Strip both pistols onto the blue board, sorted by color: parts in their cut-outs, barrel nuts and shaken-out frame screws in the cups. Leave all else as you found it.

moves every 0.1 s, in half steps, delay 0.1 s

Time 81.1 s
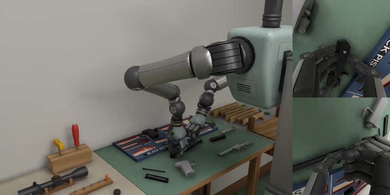C518 R557673586463582456448442437000t500496647i523511608m500511608r477511608e649584640 L537680573500600500416500555014t500520645i523481646m500488646r477484646e491573527

R500498498
R498498502 L503498496
R480500514 L507498493
R465502522 L514498488
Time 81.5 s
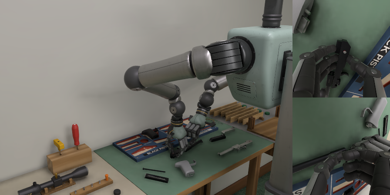C518 R557673587463582456448442437000t500499645i523511608m500511608r477511608e649584640 L537680573500600500416500555014t500520645i523481646m500488646r477485646e491573527

R474502515 L516498486
R490500503 L514498484e501498504
R488500484 L504498482
R480502469e469504492 L494496481
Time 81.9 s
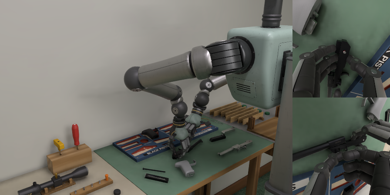C518 R552674590463582456448442437000t500499645i523511608m500511608r477511608e645584639 L539680570500600500416500555014t500520645i523480646m500488646r477485646e491574527

R473504462 L486498480
R472504464 L486498482
R483516476 L491498489
R497522494
